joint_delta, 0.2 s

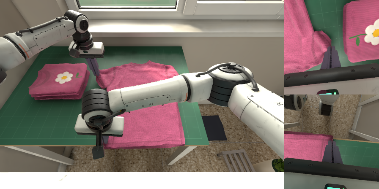R joints 70 -5 -96 97 -112 79 -77, 288 143 785, 0 17 -99, 0 99 17, 3. L joints 78 24 -84 54 78 -82 30, 617 231 808, 5 3 -100, -1 100 3, 2. Torso joints 336. Base. Head 0 55. Camera 142 0 1294, 57 0 -82, 0 -100 0

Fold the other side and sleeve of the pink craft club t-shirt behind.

R496527503530487481503497 L510482490510482485531498
